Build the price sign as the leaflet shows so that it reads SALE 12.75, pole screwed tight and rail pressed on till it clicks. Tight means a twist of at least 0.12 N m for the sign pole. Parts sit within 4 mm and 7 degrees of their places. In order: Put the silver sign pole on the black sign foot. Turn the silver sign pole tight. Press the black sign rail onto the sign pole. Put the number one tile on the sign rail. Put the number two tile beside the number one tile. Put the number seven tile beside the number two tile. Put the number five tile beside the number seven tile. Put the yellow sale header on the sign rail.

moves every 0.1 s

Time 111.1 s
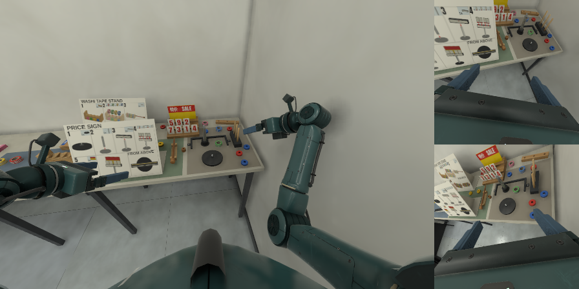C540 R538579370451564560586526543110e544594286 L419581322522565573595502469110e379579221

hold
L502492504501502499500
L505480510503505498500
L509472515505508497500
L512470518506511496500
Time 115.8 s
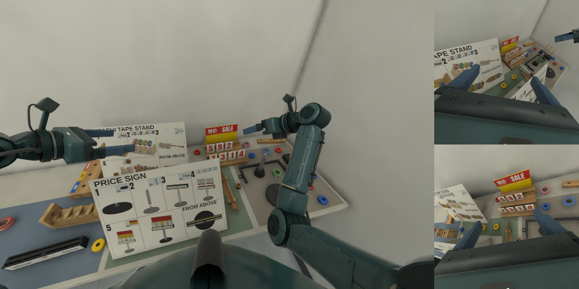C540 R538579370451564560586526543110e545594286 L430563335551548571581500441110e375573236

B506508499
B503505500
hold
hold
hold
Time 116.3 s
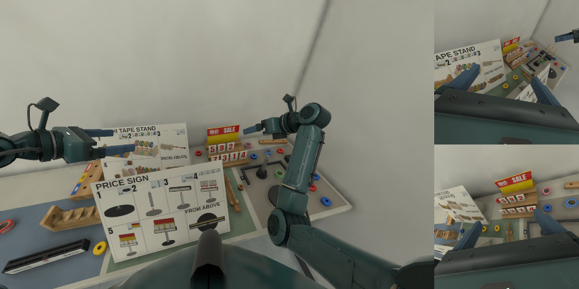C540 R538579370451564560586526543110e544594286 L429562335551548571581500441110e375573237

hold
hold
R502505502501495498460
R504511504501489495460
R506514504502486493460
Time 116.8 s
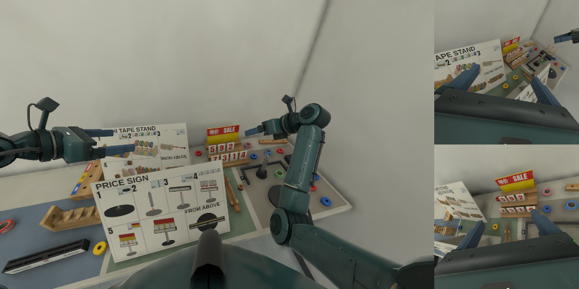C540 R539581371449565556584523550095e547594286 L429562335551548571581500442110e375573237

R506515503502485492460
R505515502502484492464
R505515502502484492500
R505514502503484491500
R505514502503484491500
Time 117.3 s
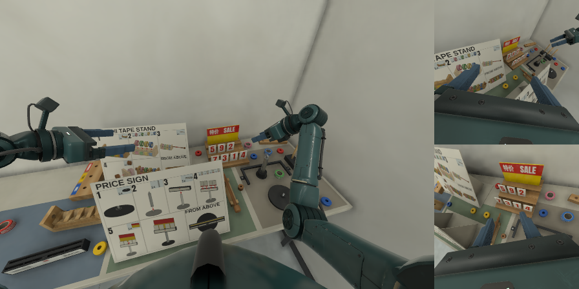C540 R542589373445571544568508573050e556593289 L429562335551548571581500442110e375573236

R505513502502484492500
R505512503502485492500
R504511503502485491500
R503511503502484491500
R503510503503484491500
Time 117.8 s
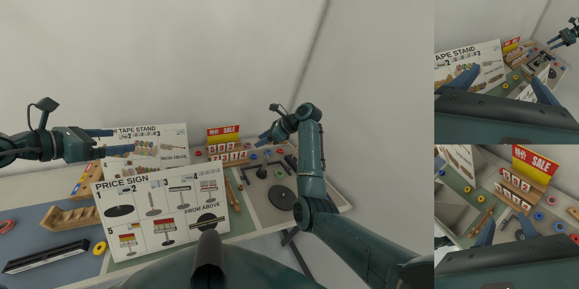C540 R544596374446579530544495590050e563589293 L429562335551548571581500442110e375573236

R503510503503485492500
R503509503502485492500
R503508502502485491500
R504507502502485491500
R503508502502484491500
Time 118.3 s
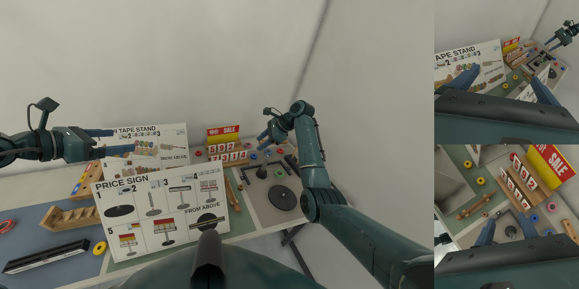C540 R546601375453586519515487598050e567584296 L429562335551548571581500442110e375573236

R503507503502484491500
R504506503502485491500
R505505502502485491500
R505506501502484491500
R505506501502485491500
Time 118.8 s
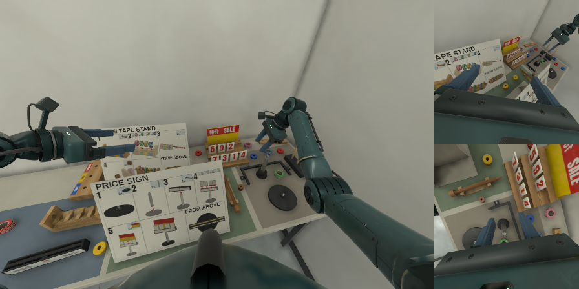C540 R547604377463592511486483598050e569578300 L429562335551548571581500442110e375573237

R506504502501485491500
R506504501501485491500
R507504500501484491500
R508504499501484491500
R509503500501485491500
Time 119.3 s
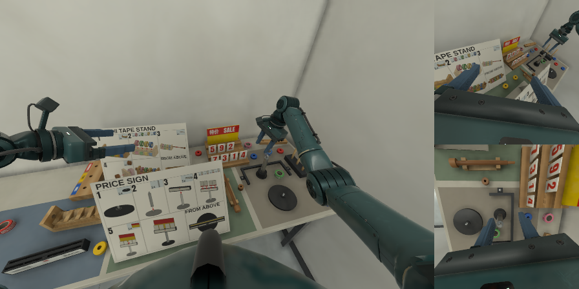C540 R551606377478598503453487587050e570573303 L429562335551548571581500442110e375573236

R509504499501485491500
R510503498500484491500
R511502498500485491500
R512502498500485491500
R510503498500487492500
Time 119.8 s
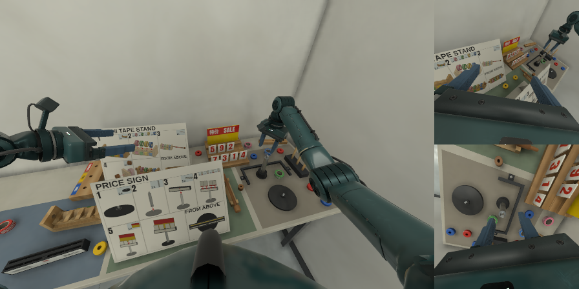C540 R557608376495600500429496570050e572571304 L429562335551548571581500442110e375573237

R508502498500491494500
R505501499500495497500
hold
R500500500
hold
R500502500
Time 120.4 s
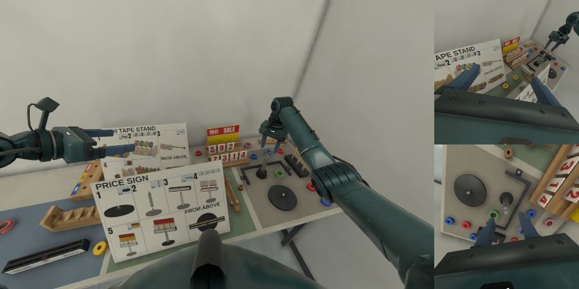C540 R559609376500600500423501563050e573571304 L429562335551548571581500442110e375573236

R500511499
R501522499
R502527500
R502526500
R501524499
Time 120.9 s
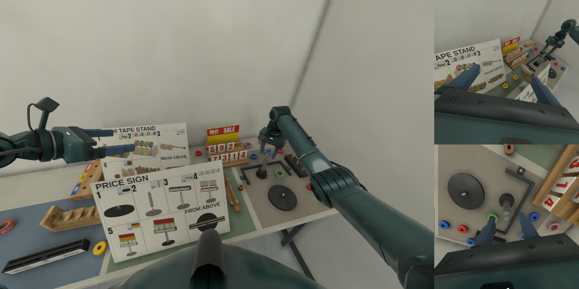C540 R560618376500600500423501564050e572574302 L429562335551548571581500442110e375573236

R500523500
R500522500
R500522500
R500521500
R499519500
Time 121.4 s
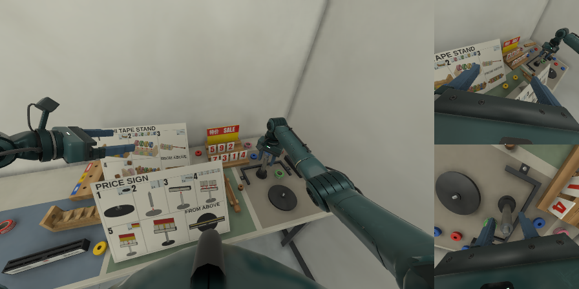C540 R560631375500600499423501564050e570576301 L429562335551548571581500442110e375573237

R500512500
hold
hold
R500499500501500500460
R500500500500500500460
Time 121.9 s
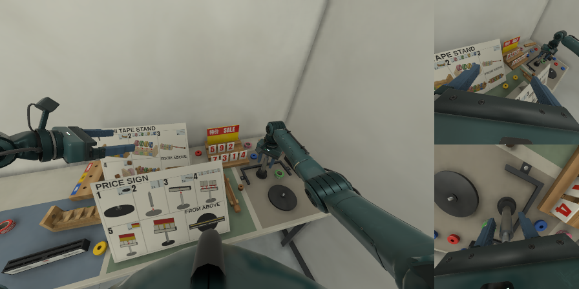C540 R560634375500600500423500563047e570577301 L429562335551548571581500442110e375573237

R500500500500500500460
R500500500500500500462
hold
hold
hold
hold
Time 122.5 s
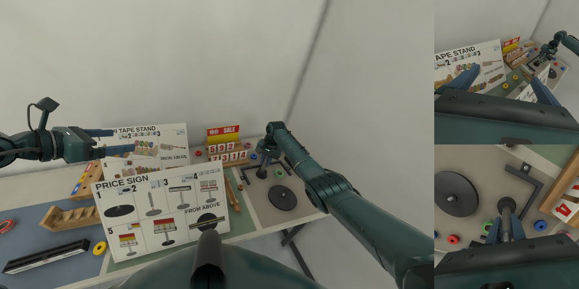C540 R560634375500600500423500563021e570577301 L429562335551548571581500442110e375573237

R500489500
R500476500
R500465501e509492502
R501461500500498500500
R504463499502492500500
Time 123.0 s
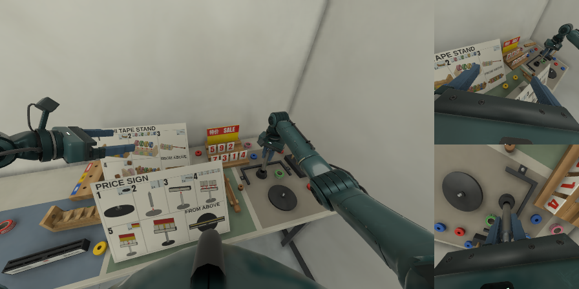C540 R560621375501600500422500563021e573575302 L429562335551548571581500441110e375573236

R508468498503486501500
R511478496504483500500
R512486494504482500500
R512493490502482500500
R512494487502482500500
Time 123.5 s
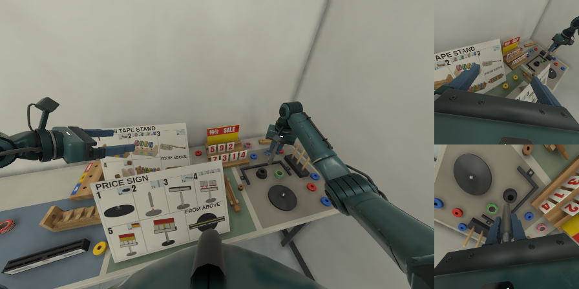C540 R566610372499600507407497536021e582576298 L429562335551548571581500441110e375573236

R513497484502482499500
R513499482501481498500
R512501480500481499500
R511503478500481499500
R510506476499482499500
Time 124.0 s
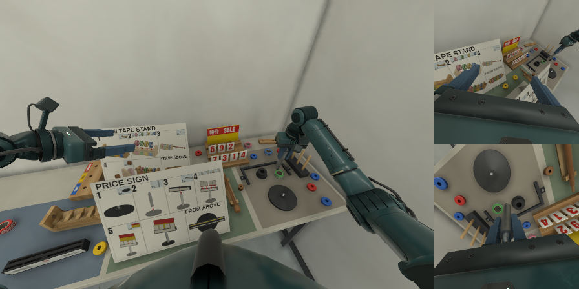C540 R572610362499600509400499502021e593579289 L429562335551548571581500441110e375573236

R509508475499482498500
R507509475498482498500e521501481
R506511474497482499500e525495482
R505513474497482499500e522495482
R503515475496482499500
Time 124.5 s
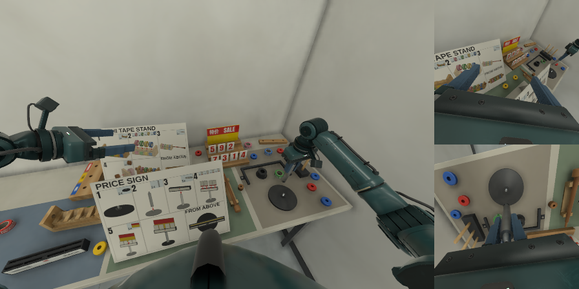C540 R576615350500600505404501472021e604579279 L429562335551548571581500441110e375573237

R500513480496485499500
R499510485497486499500
R499506492499474500500
R500502498499459500500
R500499500500452500500
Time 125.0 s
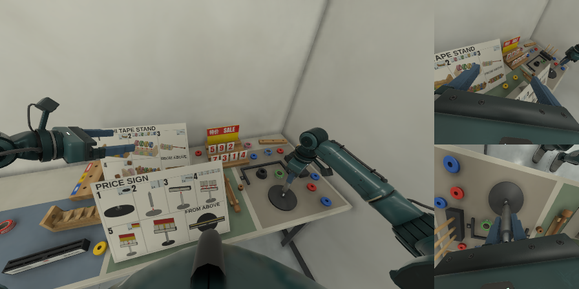C540 R576621342500600500430500429021e608578275 L429562335551548571581500441110e375573237

R500499500500451500500
R500500500500450500500
R500499501500450500500
R500499501500451500500
R500499500500451500500
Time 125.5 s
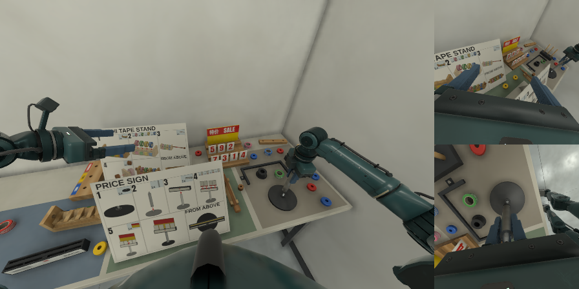C540 R576621342500600500514500401021e611573276 L429562335551548571581500442110e375573236

R500500500500450500500
R500499500500450501500
R500500500500450500500
R500499500500454500500
R500499500500471500500
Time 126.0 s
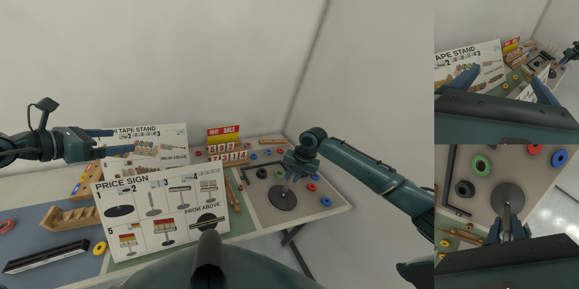C540 R576621342500600500582500443021e613569277 L429562335551548571581500442110e375573236

hold
hold
hold
R501508498500500500500
R502515497
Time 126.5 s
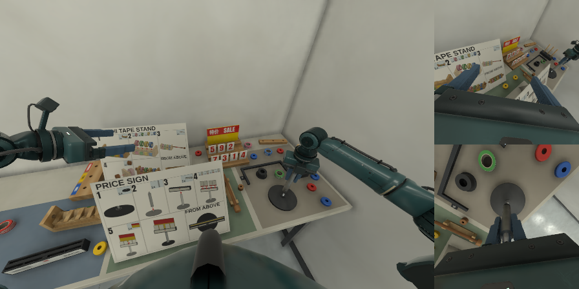C540 R576622342500600500591500458021e614569277 L429562335551548571581500442110e375573236

R502514498
R501509499
R499507500
R499507500
R500507500
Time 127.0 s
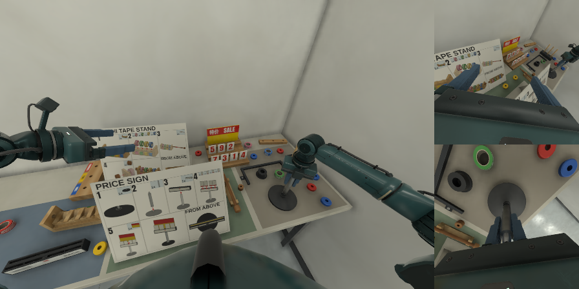C540 R576627341500600500591500458021e613571276 L429562335551548571581500442110e375573237

R501508500
R501511500
R500514500
hold
hold
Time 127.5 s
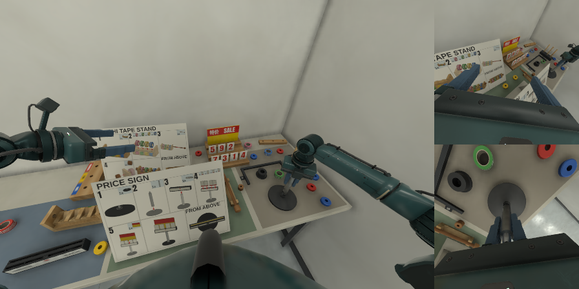C540 R577627342501600500591499458021e613571277 L430563335551548571581500442110e375574237

hold
R501506499
R501498499
R501496500
R501496500
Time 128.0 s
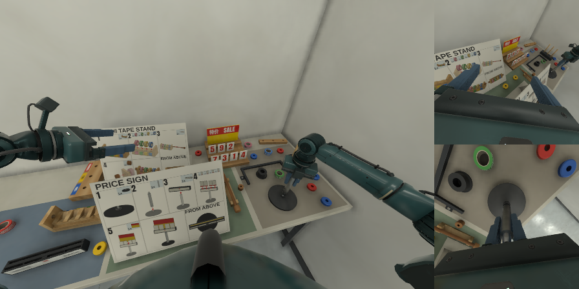C540 R576627341500600500591500458021e613570275 L429562335551548571581500442110e374573236

R501498500
R501501500
R500504501
R500506500
R500507500
